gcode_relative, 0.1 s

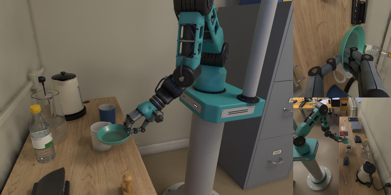R 466 191 120, 76 8 -64, 64 7 77, 0, tips 0 -10 120, 19 7 123, 0 3 122, -19 6 123. Camera 586 786 489, -27 -89 -37, -96 29 1

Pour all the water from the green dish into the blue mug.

G91 G1 X-0.7 Y-12.9 Z5.9 A0.0 B-0.1 C-3.3 S0.0
